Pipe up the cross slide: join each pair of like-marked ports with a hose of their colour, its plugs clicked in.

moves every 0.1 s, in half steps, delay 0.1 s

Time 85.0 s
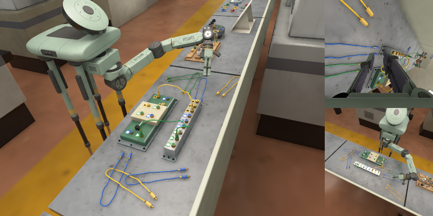C539 R556690559487575435507435424024e475663607

R539526486513472523500
R535524489511472522500
R531524489511472522500
R528524490511470522500
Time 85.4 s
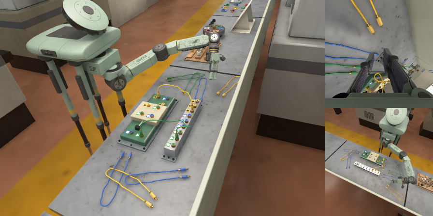C539 R565696556486578439536447423024e484664594

R525524491511470522500
R522522493512472520500
R518522491512472520500
R515524492511470522500
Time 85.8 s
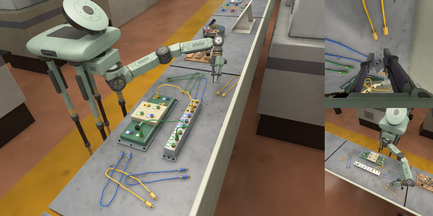C539 R569701554486581443560461430024e489665586

R514526494512472520500
R512530495509480514500
R510534494505490507500
R506524497501496503500
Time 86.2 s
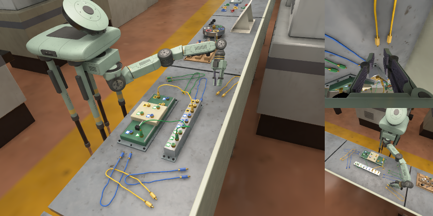C539 R572706553486583446573472438024e491667581

hold
hold
hold
R505524498
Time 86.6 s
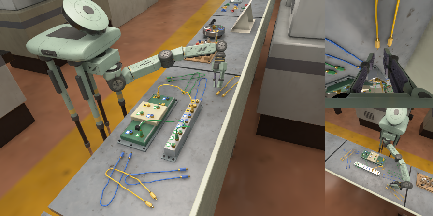C539 R572708552486583446574473439024e492669580

R509546496
R509548496
R506532497
R502520496
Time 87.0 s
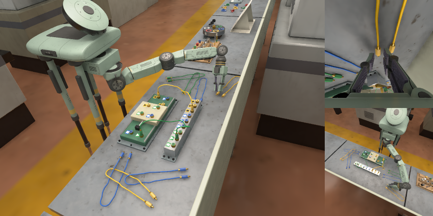C539 R574716552486583446574473439024e493672579

R501512498
R502506501
hold
hold
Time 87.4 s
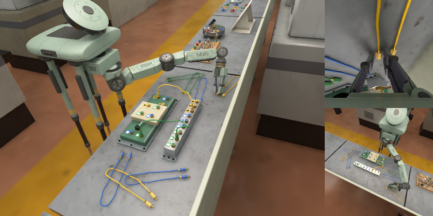C539 R574718552486583446574473439024e493674579

R500502500500500500476
hold
hold
hold
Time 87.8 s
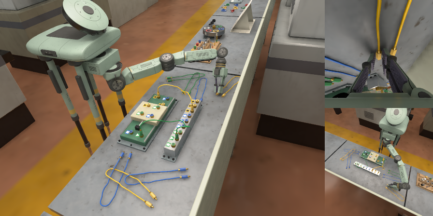C539 R574719552486583446574473439015e493674579

hold
R500500500
hold
hold
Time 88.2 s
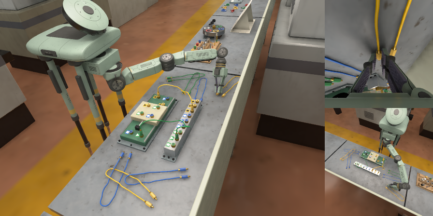C539 R574719551486583446574473439013e493674579

hold
hold
R500476500499502497500
R500450500499504493500
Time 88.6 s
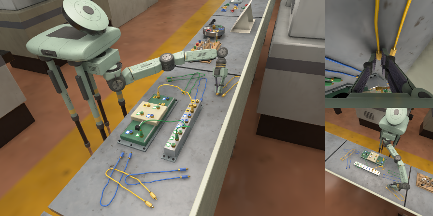C539 R574718551486583446574473438013e493674579

R496430500498510483500
R494424499494516472500
R491424500494520468500
R488424496494522468500e463454550
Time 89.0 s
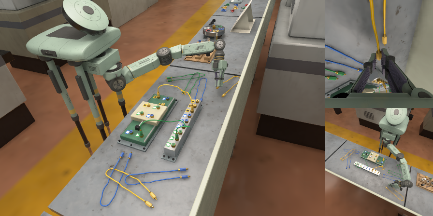C539 R573702551495583445560458432013e487664589

R487426491494522468500e462454543
R482428486496520469500e459462544
R472436476497520467500e453466552
R463446467497520467500
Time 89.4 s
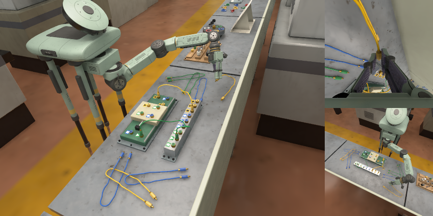C539 R569687548506582443538445426013e478655599

R457452462499520468500
R455452461500520466500
R458446464500520466500e462494539
R466440471501520467500e471502530
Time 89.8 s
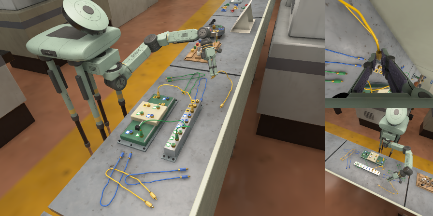C539 R561677541517579441515439422013e470651607

R471436474501520467500e476496521
R473436475503518468500e479498518
R473436475503518468500e487506516
R469440473504518466500e485502515
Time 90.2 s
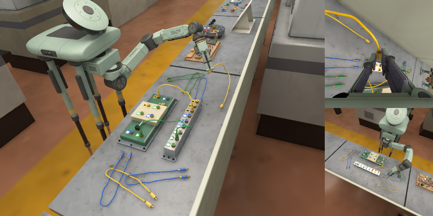C539 R553662534529574440485441421013e463651613

R460452464506518467500
R453466455507518465500
R447486450507516465500
R446504447506516467500
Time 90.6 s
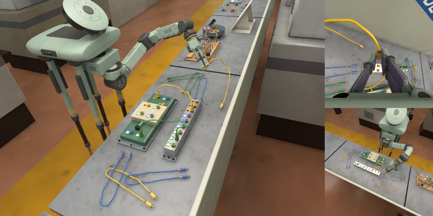C539 R545654527539569439464450421013e459650616

R451524452508516468500
R457542457510516467500
R468558470511516465500
R478572482511516465500
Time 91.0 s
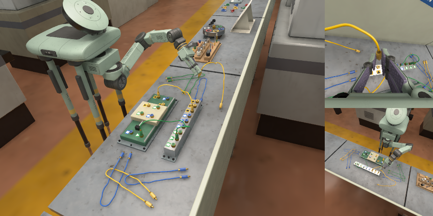C539 R535663516550562439443470424013e452652622

R487578491510514467500
R492578494510514467500
R494578495513512466500
R495574497512510468500
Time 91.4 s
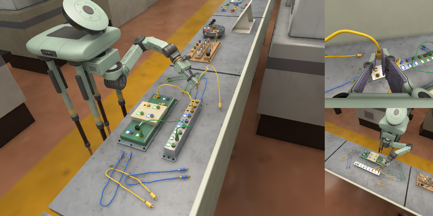C539 R533680515558553438430493428013e448659627

R496562498508508480500
R498550499506504489500
R500528500503502495500
hold
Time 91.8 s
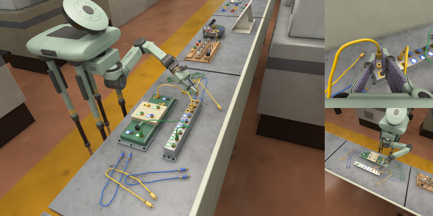C539 R532690514561549438428504431013e447663629

hold
hold
hold
hold
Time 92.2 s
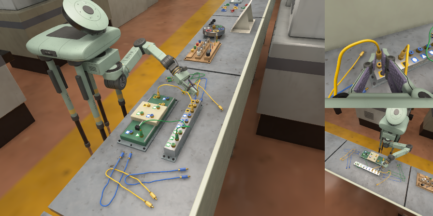C539 R532690514561549438427504431013e447664629

hold
hold
hold
hold
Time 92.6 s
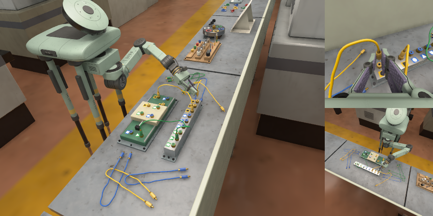C539 R532690514561549438427504431013e447664629

hold
R502518501503500504500
R503534499504500505500
R503534499503500504500
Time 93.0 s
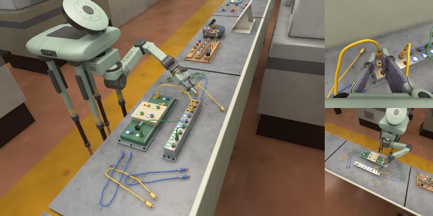C539 R532693515561551439427504431013e448664629

R500526500
R499522502
R500520500e503506499
R500520500502500501500
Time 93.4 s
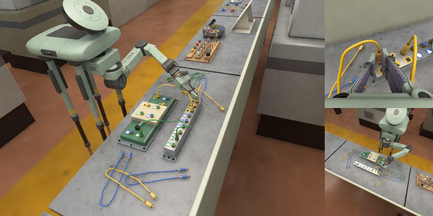C539 R532698515560551439427504431013e449667629

R503522499503500504500
R503522499504498505500
R504526497505498507500
R504528497507500508500
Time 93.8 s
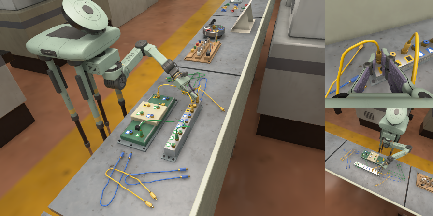C539 R532700514560552440428504431013e450668629

R504526497
hold
hold
hold
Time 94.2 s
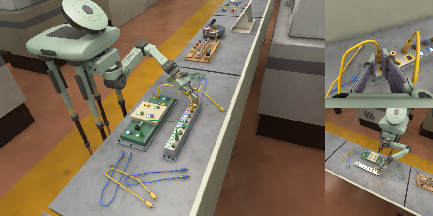C539 R532700514560552439427504432013e450668629

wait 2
R503516499504498505500
R502506501503498504500
R502500501501500503500
R502498501502500501511
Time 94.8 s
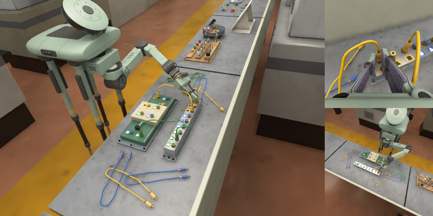C539 R532700514560553440427504431013e449668629

hold
R500498500
hold
hold
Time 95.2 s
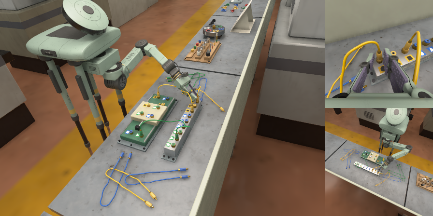C539 R532700515560553440427504431024e449667629

R499498502
R495496504
R488492510
R483486516
R479478523
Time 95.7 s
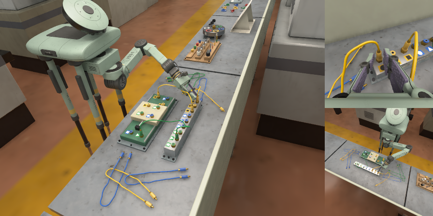C539 R531698516560553440428504431024e446666630

R475474523499498502500e460480513
R470476509496486503500e469472507
R467480494495474506500
R465482484492468507500
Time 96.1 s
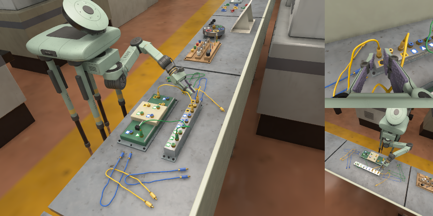C539 R525693519563553443432502426024e440661631

R465482484491466509500
R465482484491466509500
R466482482491466509500
R468482483492466507500e544472467
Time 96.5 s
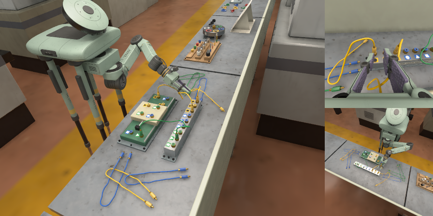C539 R518690516571554455450494414024e444657629

R470482484493466510500e557480460
R471480483493466510500e565484453
R469480482491464509500e570482444
R465484484492464507500e568480438
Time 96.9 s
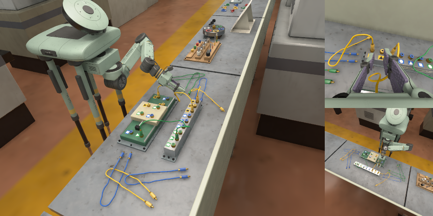C539 R512686513577557471473487405024e455653621

R465484484492466507500e566480433
R468484483493466510500e565482428
R470484484494468508500e558482427
R480490490495480504500e534488452
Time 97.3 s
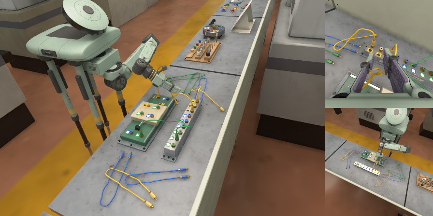C539 R503682509579560489503479402024e472648603

Re512494481
hold
hold
hold
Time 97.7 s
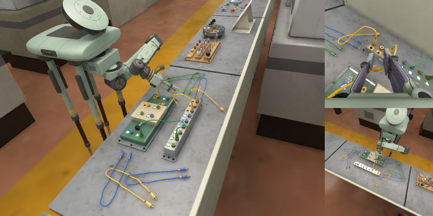C539 R502681508579561493509478403024e473647601

hold
hold
R496470500
R488442501
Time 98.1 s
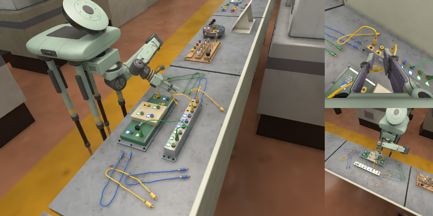C539 R502681508579561493508478403024e473647601

R483426502
R486426502
R488432501
R491442500
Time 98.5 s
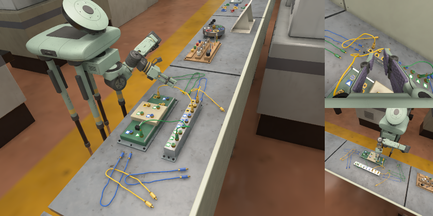C539 R499665509579561492508477403024e470641600

R493466501
hold
hold
hold
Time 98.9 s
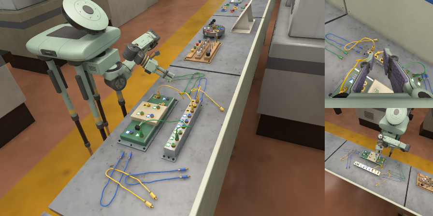C539 R497659509579561493508478403024e469640599

hold
hold
B496495500
B490487500
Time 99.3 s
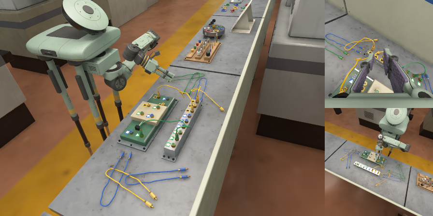C539 R497659509579561493508478403024e469640599

B482478500
B475471499
B472467499
R500500500 B470464499
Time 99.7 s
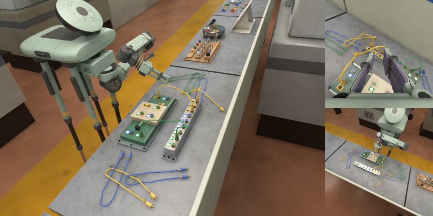C539 R486659503579561492508478403024e455640593

B471465500
B473468500
B479475500
B486483499
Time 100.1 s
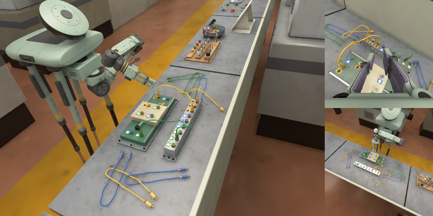C539 R468659495579561493508478403024e439640585

B493492500
hold
hold
hold
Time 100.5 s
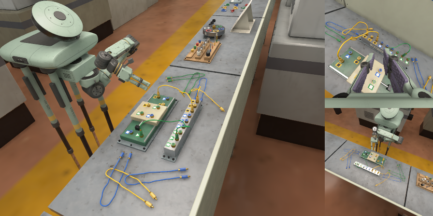C539 R464659493579561493508478403024e437640584

hold
hold
hold
R506496501487494504500
R512492502476488508500
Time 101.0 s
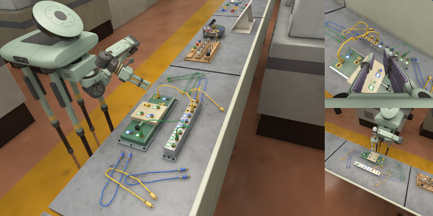C539 R465659493579561492508478403024e437640584

R521492504469484511500
R528494503468484513500
R537496503467482512500
R545500505467482512500
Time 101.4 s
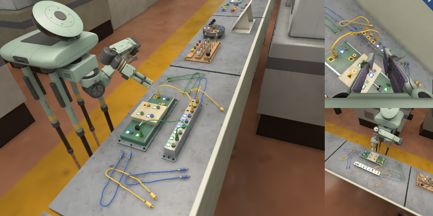C539 R469657494575565488520460411024e438644586

R553500507469484511500
R563500508468482513500
R574502509470482514500
R582504511470482514500
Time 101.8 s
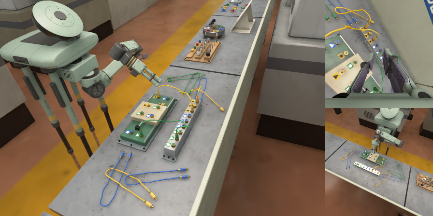C539 R482657495570569481538441429024e441654589

R593504512470482514500
R599506513470480514500
R605508514470480514500
R605512514472482515500
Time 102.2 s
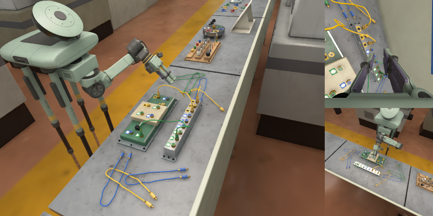C539 R500658498566571476552434447024e444660589

R609516516472482515500e527540478
R605520514473482513500
R605526514475480514500
R601532514474480516500
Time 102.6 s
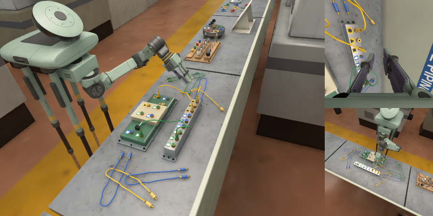C539 R523662501561573469566432469024e449668585

R599542513474480516500
R595550513474480516500
R587560511475480518500
R571562510476480517500
